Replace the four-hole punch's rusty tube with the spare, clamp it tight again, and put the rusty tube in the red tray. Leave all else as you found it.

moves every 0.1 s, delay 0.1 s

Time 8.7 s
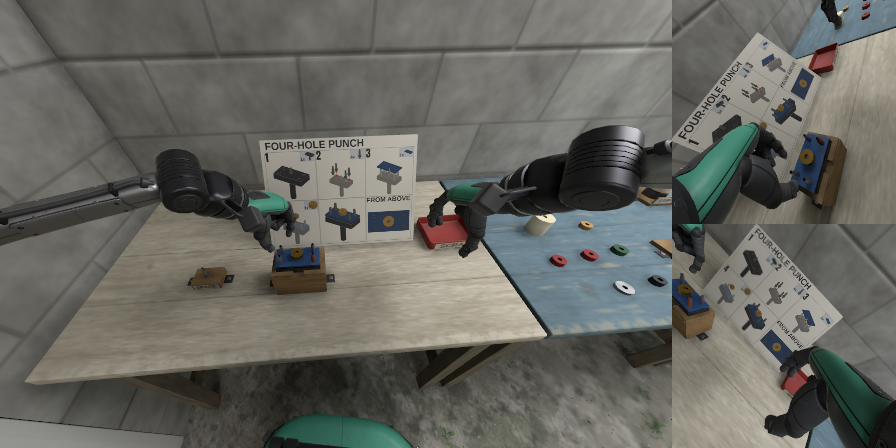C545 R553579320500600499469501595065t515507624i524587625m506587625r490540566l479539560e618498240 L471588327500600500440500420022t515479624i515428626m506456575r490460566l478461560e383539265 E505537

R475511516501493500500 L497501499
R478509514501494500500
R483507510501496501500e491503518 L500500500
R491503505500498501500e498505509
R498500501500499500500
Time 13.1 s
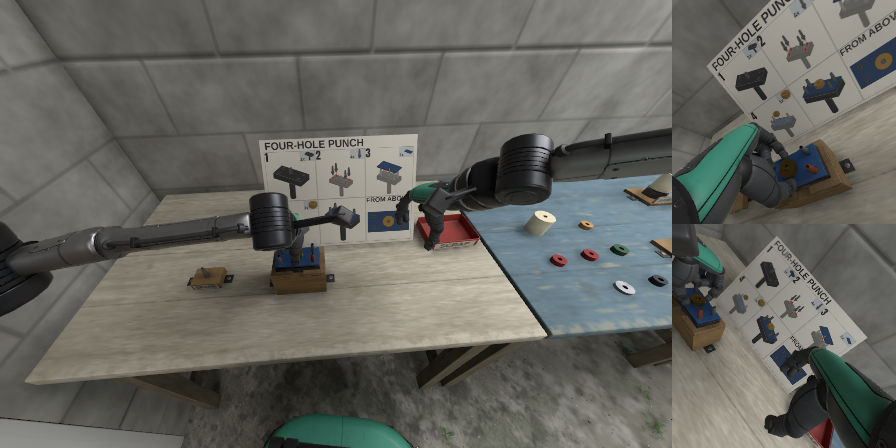C545 R542584327500600500459500591065t515507624i524587625m506587625r490540566l479539560e609496255 L479598327500600500520500402020t513478624i516430625m506456570r491460562l479461556e400551283 E505537

Lm500500503r500500502l500500502
L505500500500504500500t501500500m500500502r499500502l500500502
L515500501500511500500
L518499495500512500500r500500502e505497505
L512499483500507500500r500500501
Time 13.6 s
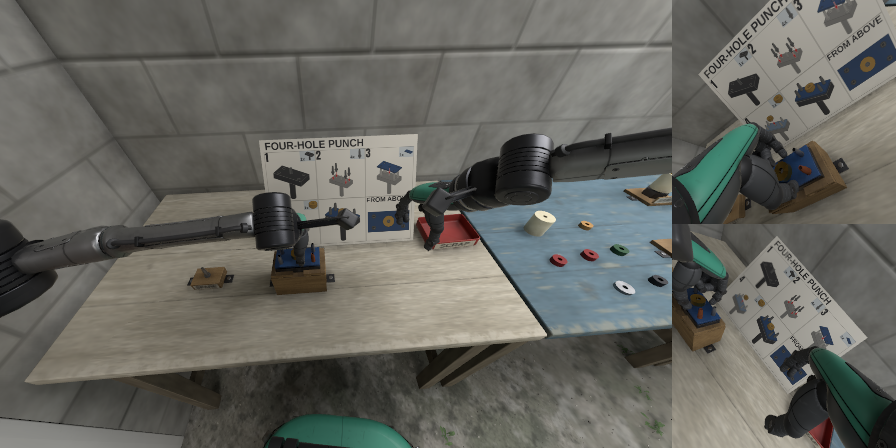C545 R542584327500600500459500591065t515507624i524587625m506587625r490540566l479539560e609496255 L483598327500600500510500401022t514479624i515428625m506456574r490460565l478461559e401551283 E505537

L502500481
L493500491
L487500501
L483500505
L479500502i498499500
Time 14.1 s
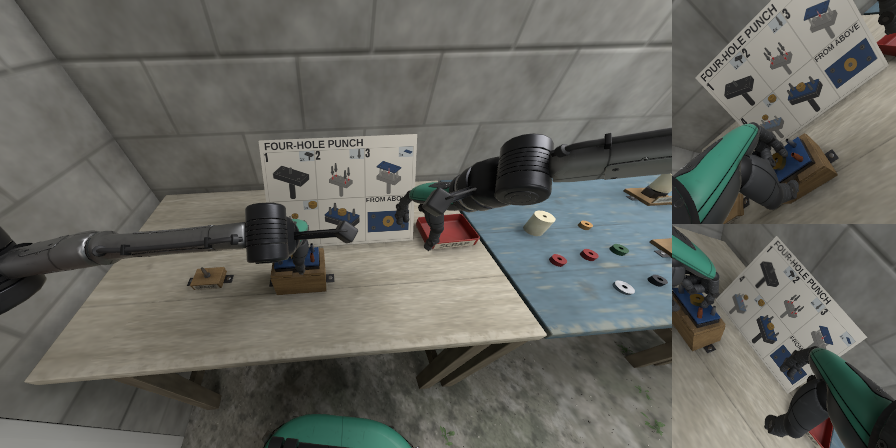C545 R542584327500600500459500591065t515507624i524587625m506587625r490540566l479539560e609496255 L482598322501600501506501400022t515479624i517427626m506456574r490460566l478461559e399550282 E505537

L476501495
L480501503i498506499
L486500528i499508499
L495499537
L506499521i500501500e508498510
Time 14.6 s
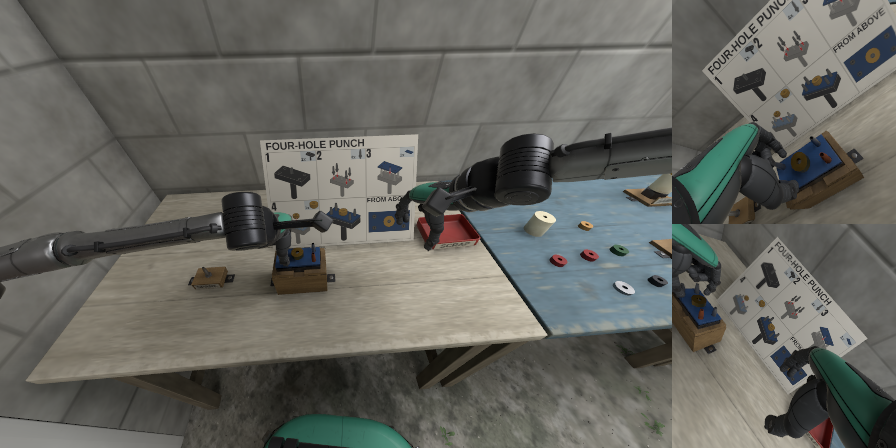C544 R542583327500600500459500591065t515507624i524587625m506587625r490540566l479539560e609496255 L474598330500600500507500400022t515479624i514428625m506456574r490460566l478461559e393549277 E505537

L513499503i501499500
L516499495
L519499497t505500500
L522499503t510500501
L522499494t515497501
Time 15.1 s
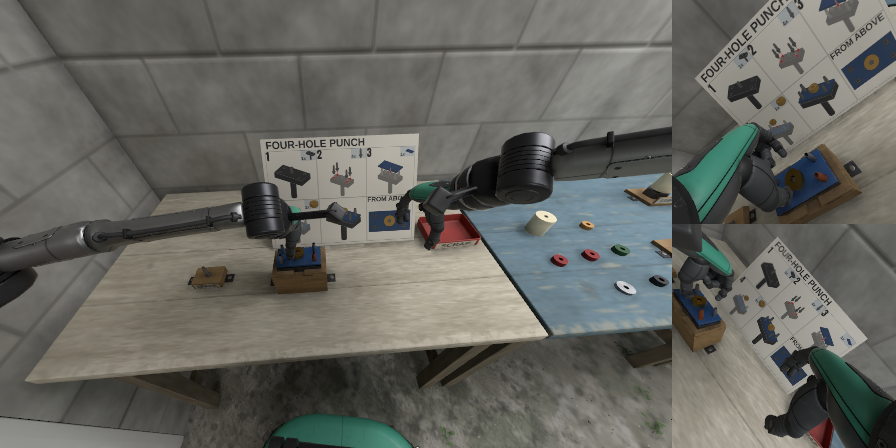C545 R542583327500600500459500591065t515507624i524587625m506587625r490540566l479539560e610496255 L480598332500600500506500400029t503485623i515427625m506456574r490460566l478461559e399549282 E505537

L518499472t518489501
L507500465t508490500
L494499479t499498500
L486500496t495501500e489494491
L483500504
